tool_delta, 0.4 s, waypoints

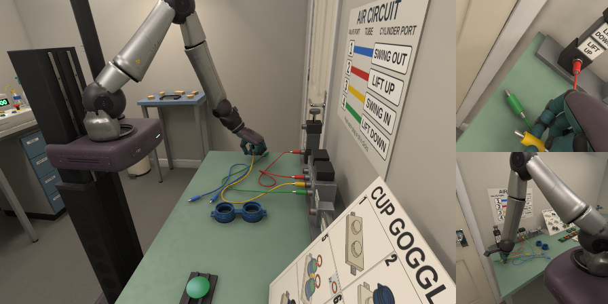R 75 440 869, 0 100 2, 98 0 -19, 0, tips 18 36 105, 18 58 107, 7 44 68, -10 40 60, -20 40 54. Base. Camera 454, -3 43 90, 100 7 0

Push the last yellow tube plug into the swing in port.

R452509403499501555501t502513493i503486492m500501495r500501497l500500498 B500500500
